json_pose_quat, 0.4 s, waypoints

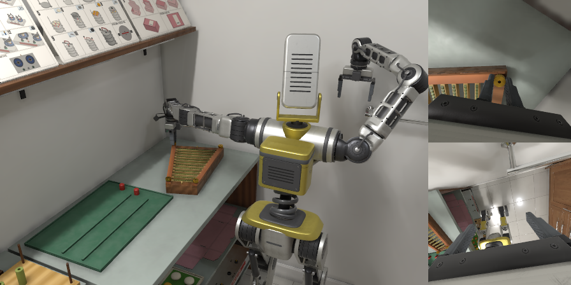R 376 -148 434, 0 0 -100, 0 -100 0, 110. L 324 721 78, 0 0 -100, 98 21 0, 24. Base. Camera -1292 -326 960, 81 40 -42, 44 -90 -1
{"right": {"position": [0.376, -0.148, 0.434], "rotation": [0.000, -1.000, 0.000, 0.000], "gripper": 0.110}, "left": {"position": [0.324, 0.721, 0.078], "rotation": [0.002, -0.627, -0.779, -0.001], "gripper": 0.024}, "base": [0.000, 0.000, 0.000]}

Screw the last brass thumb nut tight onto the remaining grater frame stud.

{"right": {"position": [0.375, -0.149, 0.433]}, "left": {"position": [0.325, 0.720, 0.079], "rotation": [0.001, -0.846, -0.532, 0.001], "gripper": 0.035}, "base": [-0.001, 0.000, 0.000]}
